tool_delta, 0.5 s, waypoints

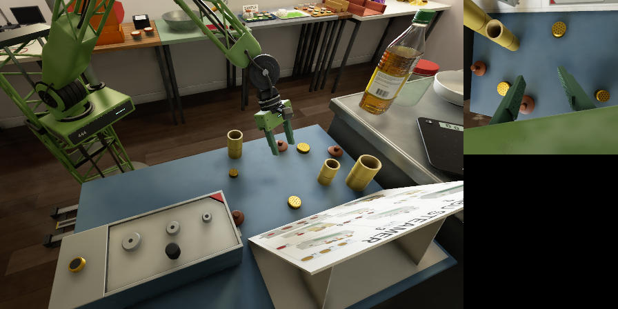R 163 478 484, 35 87 -36, -78 5 -63, 61. Base. Camera 1508, -1 72 69, 100 1 0

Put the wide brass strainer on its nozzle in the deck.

R456367524526503447500 B500500500
